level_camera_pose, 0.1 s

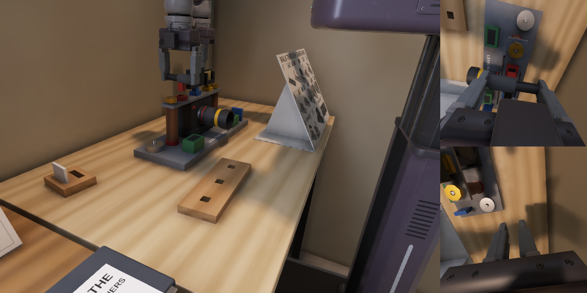R -68 131 1040, 0 100 0, -90 0 45, 20. L -102 133 758, 1 100 1, -90 0 44, 85. Base. Camera 331, 2 40 92, 100 -5 0
R483533510500600500410500545020 L474533440501600501410500544085 B500500500

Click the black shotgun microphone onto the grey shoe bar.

L474535440499600500410499544075
